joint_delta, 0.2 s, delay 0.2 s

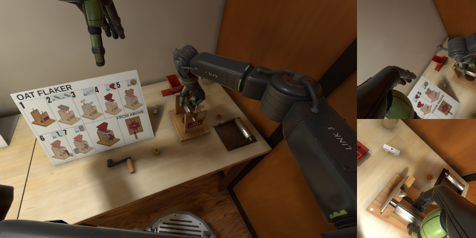R joints 85 1 -94 55 -102 91 -61, 560 14 933, -20 37 -91, 38 -82 -42, 24, tips 15 28 124, 23 66 126, 7 66 126, -10 43 56, -22 42 51. L joints 98 43 -50 115 78 -116 62, 425 186 1250, 0 0 -100, -100 0 0, 96, tips 15 12 123, 21 -106 124, 4 -106 125, -13 -107 122, -28 -104 102. Torso joints 459. Base. Head 5 52. Camera 100 8 1421, 61 5 -79, 9 -100 0

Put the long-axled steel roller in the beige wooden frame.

R500500500500500500499513t500491500i500509500m500509500r500500501l500500500 B500500500
